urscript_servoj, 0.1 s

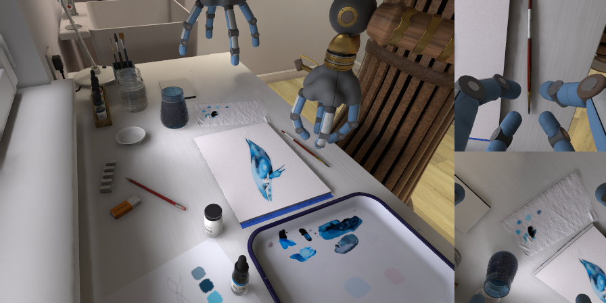R joints 42 44 -81 113 48 -112 -31, 578 -103 201, 0 0 -100, 0 100 0, 195, tips 0 -110 179, 109 0 179, 0 109 179, -109 0 179. L joints -98 -43 59 125 36 -98 109, 429 214 66, 0 0 -100, -55 -83 0, 39, tips 0 29 179, 29 0 179, 0 -29 179, -29 0 179. Torso joints 442. Camera 853 668 477, -28 -72 -63, -94 35 2
servoj([0.7295, 0.7740, -1.4129, 1.9697, 0.8401, -1.9594, -0.5483]) # right
rq_move(0) # right
set_thumb([0.000, -0.110, 0.179]) # right
set_index([0.109, 0.000, 0.179]) # right
set_middle([0.000, 0.109, 0.179]) # right
set_ring([-0.109, 0.000, 0.179]) # right
servoj([-1.7025, -0.7545, 1.0331, 2.1815, 0.6303, -1.7034, 1.8978]) # left
rq_move(204) # left
set_thumb([0.000, 0.029, 0.179]) # left
set_index([0.029, 0.000, 0.179]) # left
set_middle([0.000, -0.029, 0.179]) # left
set_ring([-0.029, 0.000, 0.179]) # left
set_torso([0.442])

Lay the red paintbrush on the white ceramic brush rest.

servoj([0.7292, 0.7744, -1.4120, 1.9705, 0.8410, -1.9604, -0.5477]) # right
servoj([-1.6752, -0.7195, 1.0158, 2.1454, 0.5952, -1.6898, 1.8493]) # left
rq_move(216) # left
set_thumb([0.000, 0.024, 0.179]) # left
set_index([0.024, 0.000, 0.179]) # left
set_middle([0.000, -0.025, 0.179]) # left
set_ring([-0.025, 0.000, 0.179]) # left
set_torso([0.441])
